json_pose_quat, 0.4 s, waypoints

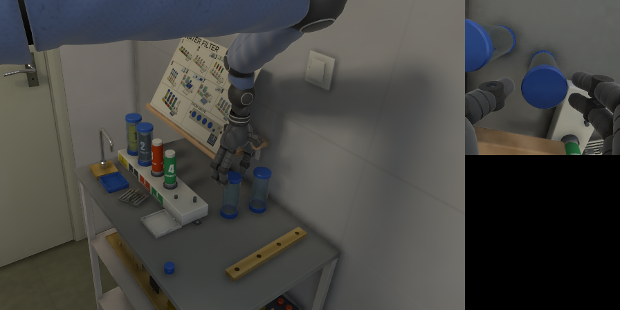R 833 -384 152, 0 0 -100, -94 34 0, 70, tips 0 -47 177, 15 45 178, -15 46 179. Base. Camera -124 -708 814, 81 28 -51, 37 -92 8
{"arm": {"position": [0.833, -0.384, 0.152], "rotation": [0.000, -0.576, 0.817, 0.001], "gripper": 0.070, "thumb": [0.000, -0.047, 0.177], "index": [0.015, 0.045, 0.178], "middle": [-0.015, 0.046, 0.179]}, "base": [0.000, 0.000, 0.000]}

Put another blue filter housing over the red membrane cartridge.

{"arm": {"position": [0.833, -0.383, 0.150], "rotation": [0.001, -0.576, 0.818, 0.001], "gripper": 0.053, "thumb": [0.000, -0.038, 0.177], "index": [0.015, 0.037, 0.178], "middle": [-0.015, 0.036, 0.179]}}
